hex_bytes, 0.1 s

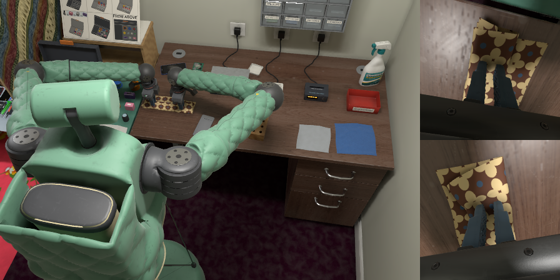R -216 1483 1298, 0 100 1, -18 1 -98, 12. L -365 1483 1329, 0 100 0, 19 0 98, 12. Base. Camera 1673, -4 81 59, 100 5 0

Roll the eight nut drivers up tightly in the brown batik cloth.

7FD7E2800800800800E357FF80B7F8800800800E4E800800800
